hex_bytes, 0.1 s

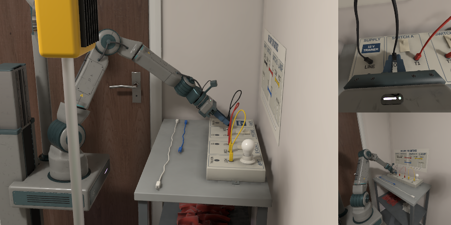R 232 542 1669, 76 64 -8, -11 0 -99, 11. Base. Camera 1482, 0 29 96, 100 0 0

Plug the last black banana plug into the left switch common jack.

7E6801806800800800FFF800800800
